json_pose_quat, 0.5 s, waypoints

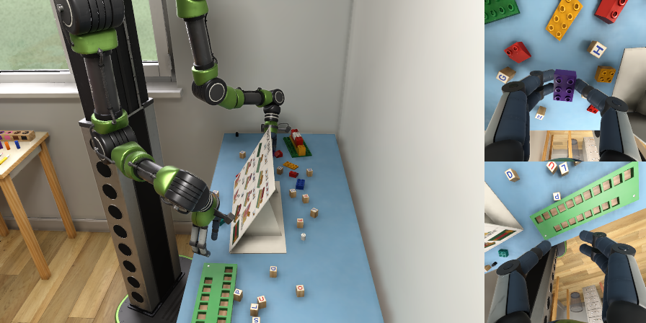R 358 -267 957, 0 0 -100, 0 -100 0, 43, tips 0 -31 145, 12 30 147, -12 30 147. L 258 470 816, 0 0 -100, 24 -97 0, 25, tips 0 20 144, 12 -22 147, -12 -22 146. Base. Camera 783 -926 1693, -37 77 -53, 91 41 -3
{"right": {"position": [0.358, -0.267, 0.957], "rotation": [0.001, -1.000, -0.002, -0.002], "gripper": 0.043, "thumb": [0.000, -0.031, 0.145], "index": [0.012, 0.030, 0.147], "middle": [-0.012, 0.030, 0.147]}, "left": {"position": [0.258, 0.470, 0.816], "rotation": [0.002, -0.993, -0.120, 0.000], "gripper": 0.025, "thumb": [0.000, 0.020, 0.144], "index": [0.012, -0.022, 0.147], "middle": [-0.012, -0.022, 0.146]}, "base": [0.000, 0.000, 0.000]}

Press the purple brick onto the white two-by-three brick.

{"right": {"position": [0.359, -0.266, 0.957], "rotation": [0.001, -1.000, -0.002, -0.001], "gripper": 0.044, "thumb": [0.000, -0.031, 0.146]}, "left": {"position": [0.308, 0.477, 0.821], "rotation": [-0.002, -1.000, 0.005, -0.001], "gripper": 0.010, "thumb": [0.000, -0.011, 0.128], "index": [0.012, 0.006, 0.135], "middle": [-0.012, 0.005, 0.136]}}
